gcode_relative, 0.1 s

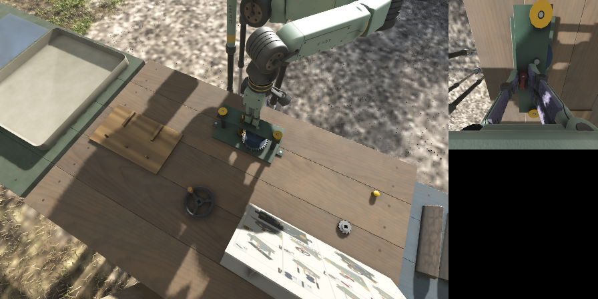R 610 83 932, 0 0 -100, 98 -21 0, 20. Base. Camera 989 116 1496, -39 -14 -91, -29 96 -2

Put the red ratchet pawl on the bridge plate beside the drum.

G91 G1 X0.0 Y0.0 Z0.0 A0.0 B0.0 C0.0 S0.0
